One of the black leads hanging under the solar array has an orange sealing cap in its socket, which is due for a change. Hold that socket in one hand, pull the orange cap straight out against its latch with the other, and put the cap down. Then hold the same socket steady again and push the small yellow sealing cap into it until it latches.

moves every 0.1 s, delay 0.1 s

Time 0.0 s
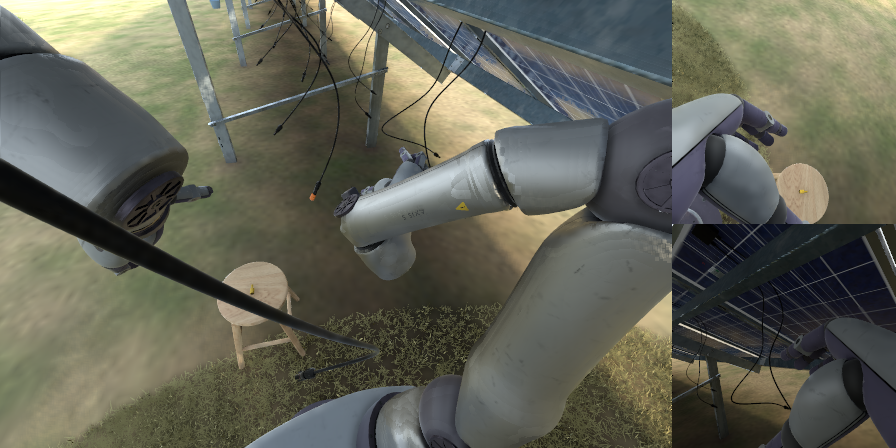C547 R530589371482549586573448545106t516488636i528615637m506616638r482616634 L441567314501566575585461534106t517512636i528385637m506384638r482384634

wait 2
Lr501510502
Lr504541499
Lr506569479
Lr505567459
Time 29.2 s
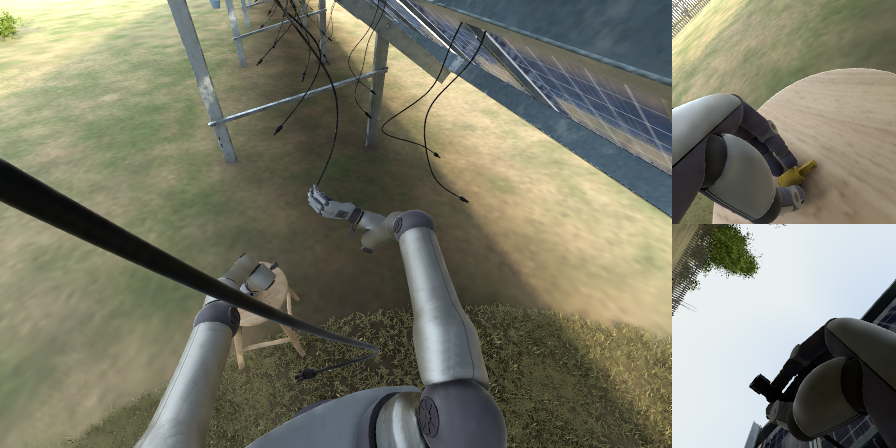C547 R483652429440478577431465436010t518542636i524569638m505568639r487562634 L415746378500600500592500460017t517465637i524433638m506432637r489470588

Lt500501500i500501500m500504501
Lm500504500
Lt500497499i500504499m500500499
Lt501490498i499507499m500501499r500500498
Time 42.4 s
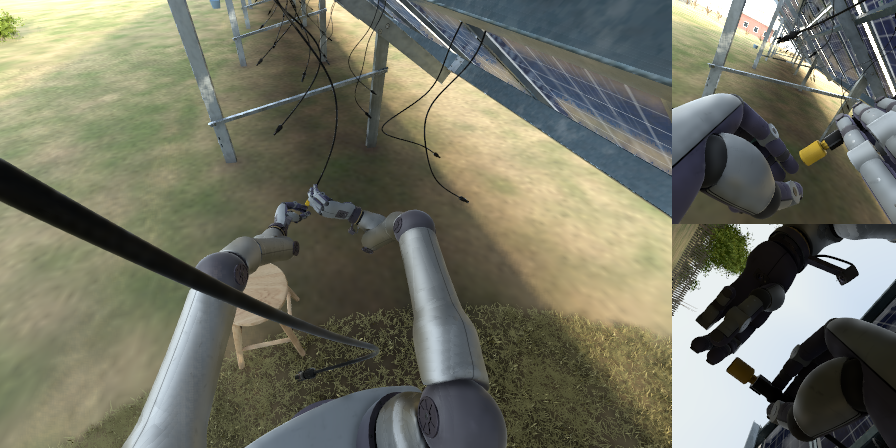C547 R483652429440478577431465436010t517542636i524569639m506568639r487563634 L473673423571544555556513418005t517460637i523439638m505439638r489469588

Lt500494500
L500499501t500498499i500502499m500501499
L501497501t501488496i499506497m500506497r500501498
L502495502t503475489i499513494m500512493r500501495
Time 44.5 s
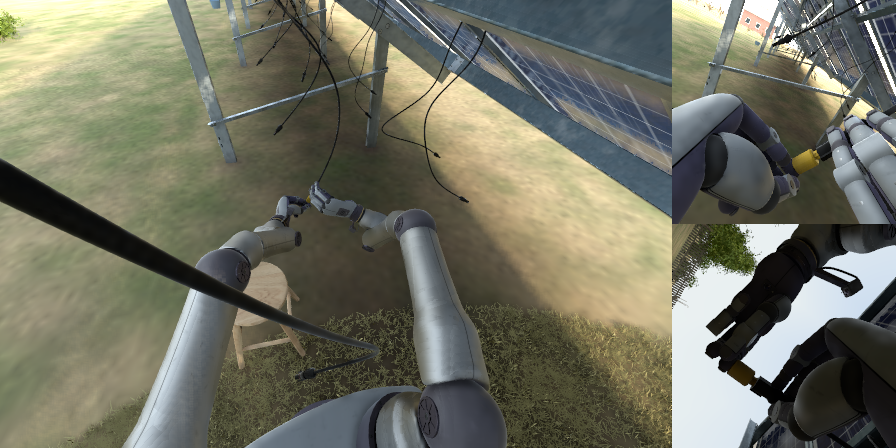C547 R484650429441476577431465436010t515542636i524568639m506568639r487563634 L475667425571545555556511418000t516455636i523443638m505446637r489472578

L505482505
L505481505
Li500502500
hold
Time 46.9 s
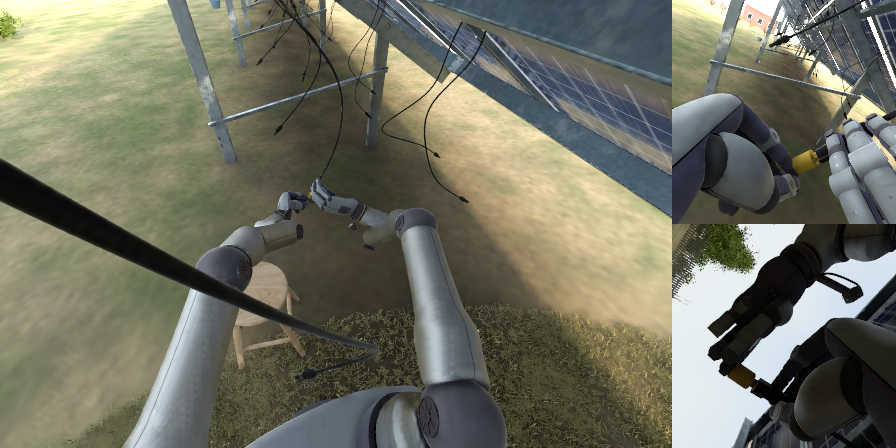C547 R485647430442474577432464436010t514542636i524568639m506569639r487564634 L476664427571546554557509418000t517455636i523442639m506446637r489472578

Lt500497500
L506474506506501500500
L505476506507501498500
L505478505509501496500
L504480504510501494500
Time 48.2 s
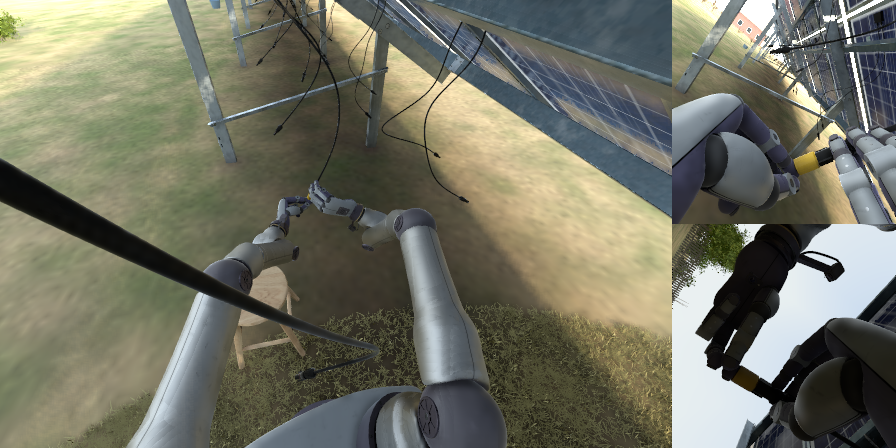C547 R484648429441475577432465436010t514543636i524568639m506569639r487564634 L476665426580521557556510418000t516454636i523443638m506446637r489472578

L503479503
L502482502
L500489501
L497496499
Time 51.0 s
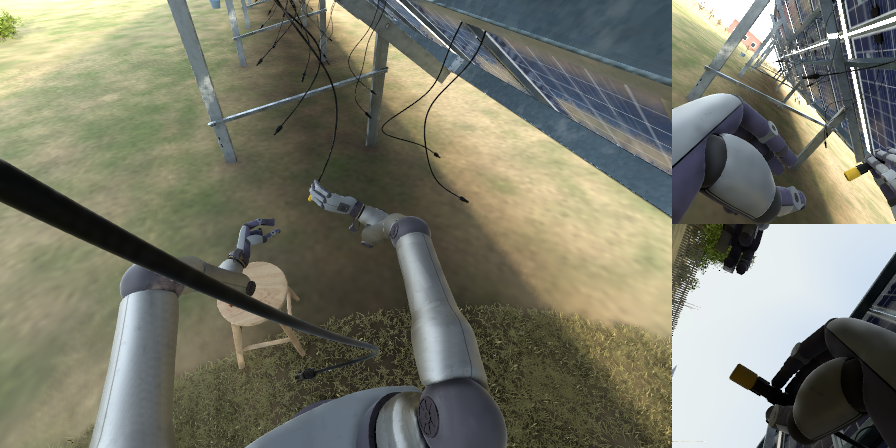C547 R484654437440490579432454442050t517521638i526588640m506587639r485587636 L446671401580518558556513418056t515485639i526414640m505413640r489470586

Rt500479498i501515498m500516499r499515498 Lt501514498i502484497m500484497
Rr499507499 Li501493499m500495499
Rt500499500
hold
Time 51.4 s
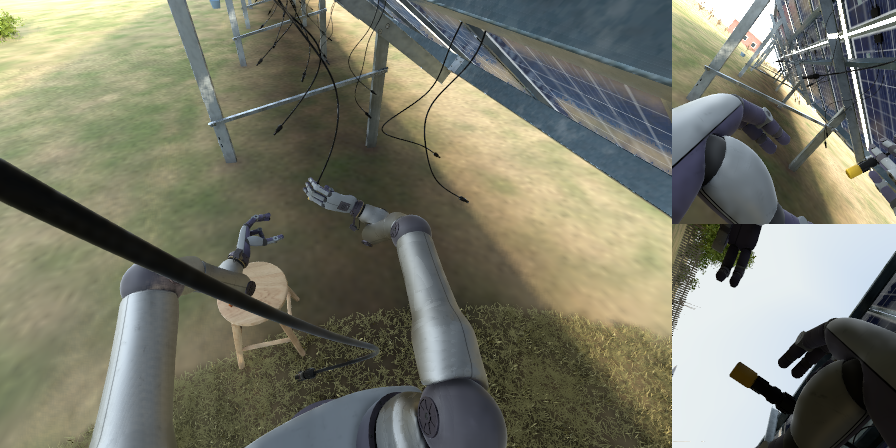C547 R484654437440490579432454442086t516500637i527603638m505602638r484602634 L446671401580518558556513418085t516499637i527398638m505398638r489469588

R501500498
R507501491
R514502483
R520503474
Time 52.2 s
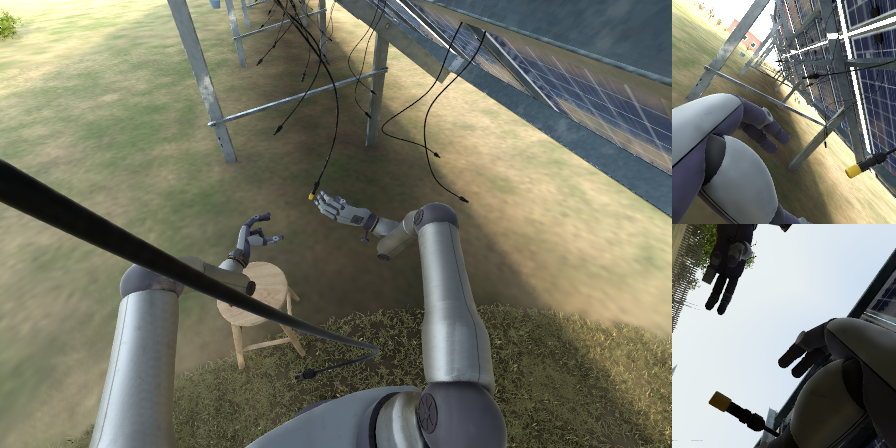C547 R498656419440490579432454443086t516500637i527603638m506602638r484602634 L446671401580518558556513418086t516500637i527397638m506398638r489469588

R522504471
R518503476i500499500
R515502481
R509501489
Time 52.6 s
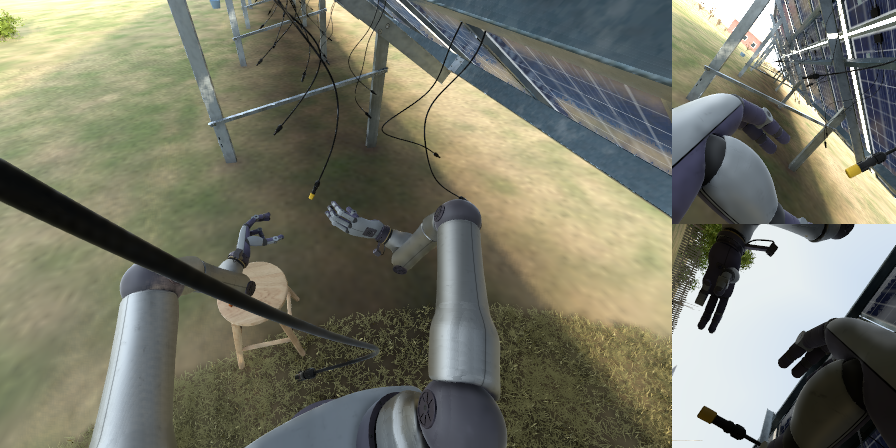C547 R506657409440490579432454443086t516500637i527602638m505602638r484602634 L446671401580518558556513418086t516500637i527397638m506398638r489469588

hold
hold
hold
hold
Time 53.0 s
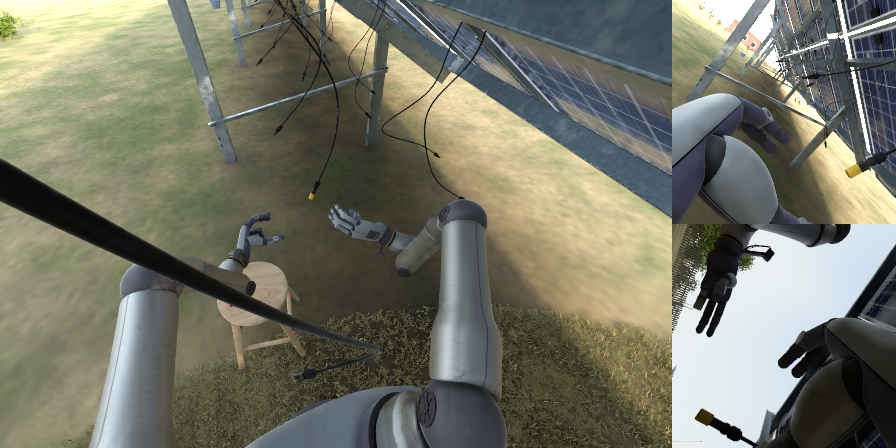C547 R507657407440490579432454442085t516500637i527602638m506602638r484602634 L446671401580518558556513418086t516500637i527397638m505398638r489469588

hold
hold
hold
hold
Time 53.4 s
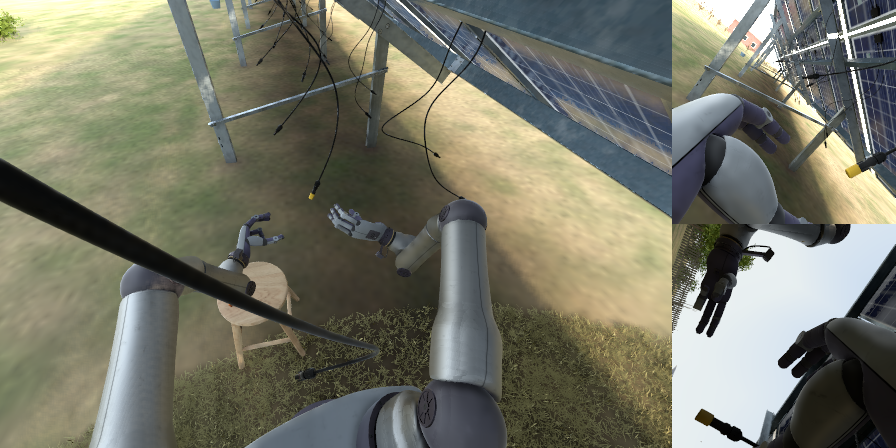C547 R507657407440490579432454442085t516500637i527602638m505602638r484602634 L446671401580518558556513418086t516500637i527397638m506398638r489469588

hold
hold
hold
hold
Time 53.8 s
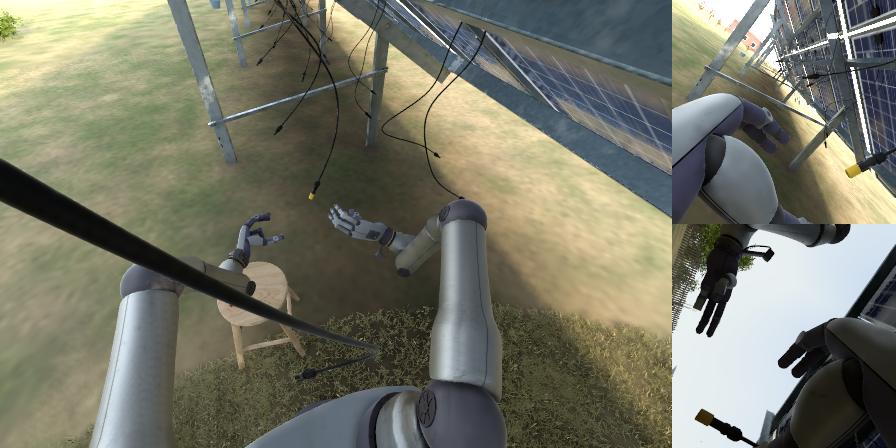C547 R507657407440490579432454442085t516500637i527602638m506602638r484602634 L446671401580518558556513418086t516500637i527397638m506398638r489469588

done
